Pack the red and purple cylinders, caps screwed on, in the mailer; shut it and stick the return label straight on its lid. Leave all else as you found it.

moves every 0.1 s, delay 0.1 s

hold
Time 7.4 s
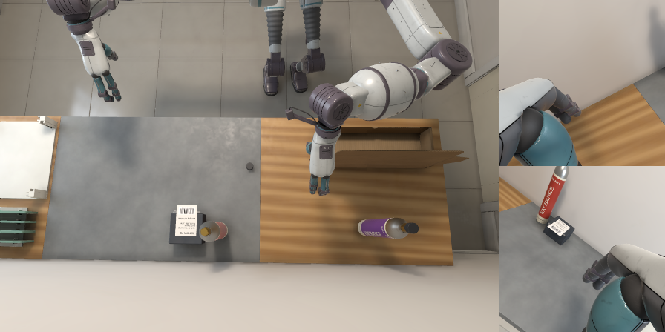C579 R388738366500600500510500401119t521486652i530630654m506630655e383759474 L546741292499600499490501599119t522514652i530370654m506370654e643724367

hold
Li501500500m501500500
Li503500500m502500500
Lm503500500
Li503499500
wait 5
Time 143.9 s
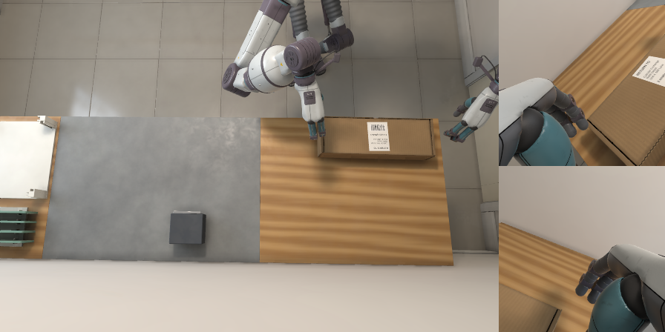C579 R556762335526596485499485401060t521518654i534598654m509598655e484809398 L678770336500600499537501593060t522482653i534402655m509402654e742738459

hold
hold
hold
hold
hold
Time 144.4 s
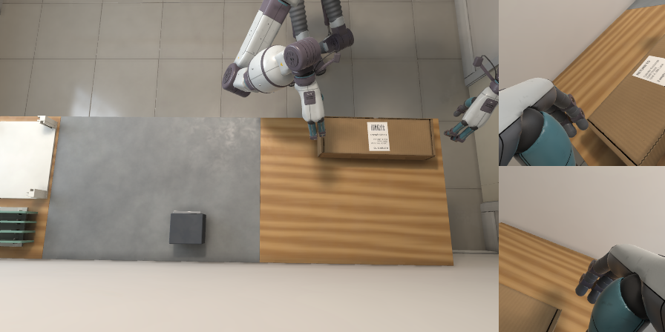C579 R556762335526596485499485401060t521518654i534598654m509598655e484809398 L677770336500600499537501593060t522482653i534402655m509402654e742738458

hold
hold
hold
hold
hold
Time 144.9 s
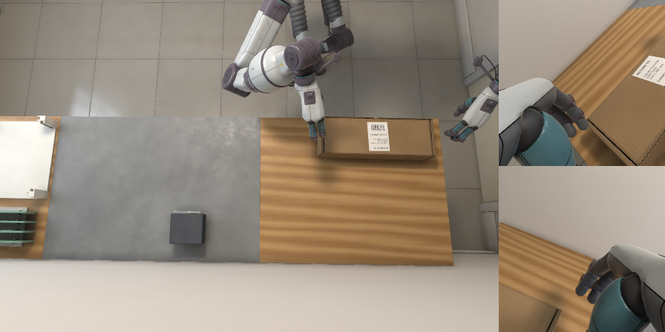C579 R556762335526596485499485401060t521518654i534598654m509598655e484809398 L677770336500600499537501593060t522482653i534402655m509402654e742738458

done
